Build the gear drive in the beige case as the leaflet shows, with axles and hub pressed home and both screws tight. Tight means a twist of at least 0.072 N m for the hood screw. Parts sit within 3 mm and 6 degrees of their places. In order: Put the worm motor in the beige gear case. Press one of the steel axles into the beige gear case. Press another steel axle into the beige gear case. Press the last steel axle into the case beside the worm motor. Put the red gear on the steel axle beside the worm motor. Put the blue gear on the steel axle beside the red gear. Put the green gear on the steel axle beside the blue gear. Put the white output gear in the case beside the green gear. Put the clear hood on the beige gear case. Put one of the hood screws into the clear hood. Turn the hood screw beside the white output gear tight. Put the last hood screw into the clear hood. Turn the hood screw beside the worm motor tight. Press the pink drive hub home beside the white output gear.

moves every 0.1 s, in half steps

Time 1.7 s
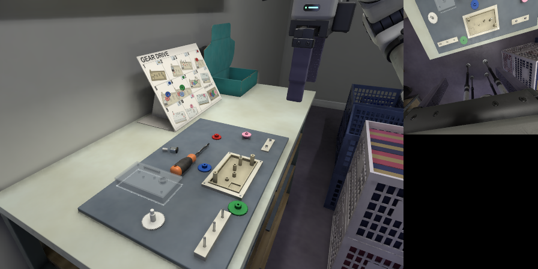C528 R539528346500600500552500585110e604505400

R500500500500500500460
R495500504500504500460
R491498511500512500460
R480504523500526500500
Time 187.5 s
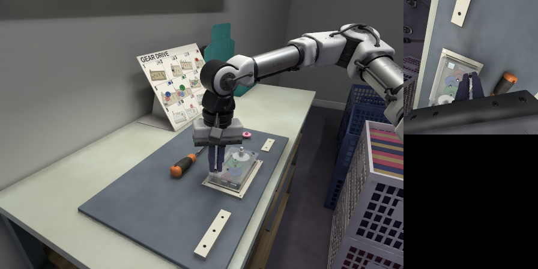C528 R507589376499600500400499495008e592519408

R500500500502472501500e501508503
R499500502
hold
hold
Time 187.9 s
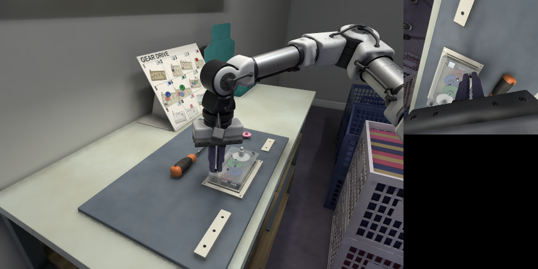C528 R507589376498600500401499483007e592521408

hold
R500500500500530500500
R500500500498558499500e497504501
R500500500498570499500e501516506
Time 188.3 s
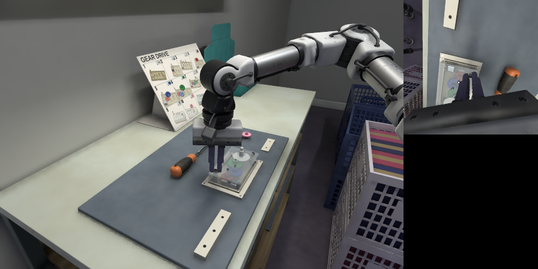C528 R507589376499600500400499504007e592520408

R500500500500572500500
R500500500500572500500
R500500500500566500500
R500500500500542500500e501494498
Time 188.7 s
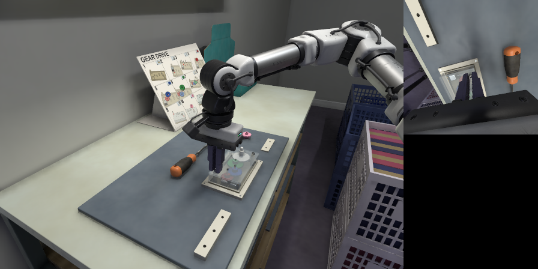C528 R507589376499600501417498556007e592518407

hold
hold
hold
R500500500499500502515
hold
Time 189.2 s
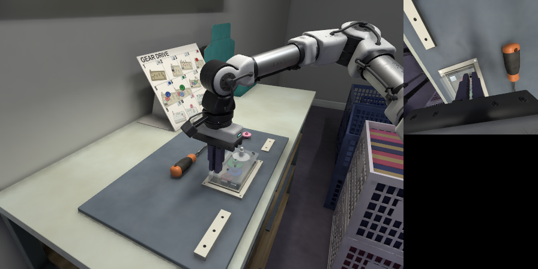C528 R507589376498600500418498558007e592519407

R500500500500500500500
hold
hold
hold
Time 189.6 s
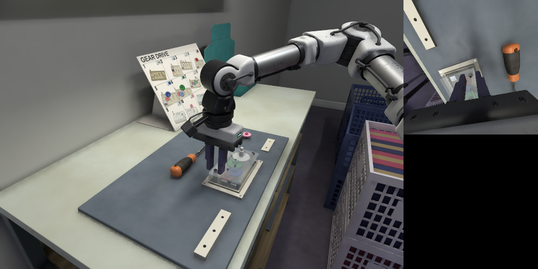C528 R507589376498600500418498558022e592519407

R500494500
R500482500
R503474507
R507470514500498500500
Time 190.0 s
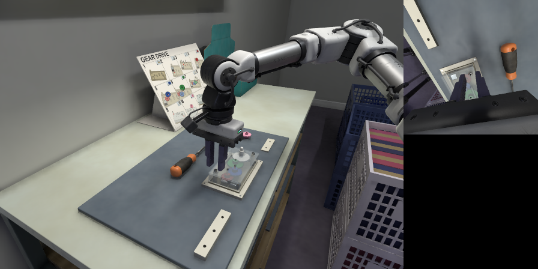C528 R507586376498600501418498558022e593518407

R515472529500496500500
R521478548500492500500
R531482569498490499500
R541488587498488499500
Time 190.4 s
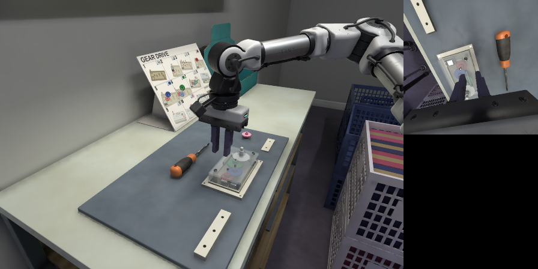C528 R512581386498600500416499553022e601517407

R548494601500486500500
R553498609500484500500
R553502612501482498500
R553506612501482498500e549526499
